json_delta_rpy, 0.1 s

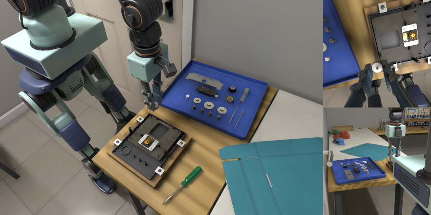R 414 12 100, 0 -1 -100, -2 -100 1, 23. Base. Camera 701 -335 585, -39 52 -75, 84 54 -6

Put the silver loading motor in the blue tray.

{"arm": {"position": {"x": 1.7, "y": 25.0, "z": -2.6}, "rotation": {"roll": 0.3, "pitch": -0.3, "yaw": 0.4}, "grip": 0.00}}
